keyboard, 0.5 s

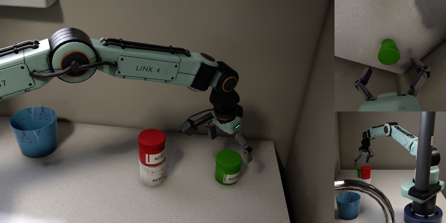R 150 491 611, 21 96 17, -62 0 79, 92. Camera 1487, 1 54 84, 100 -2 0

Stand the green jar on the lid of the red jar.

> d4 f40 w1
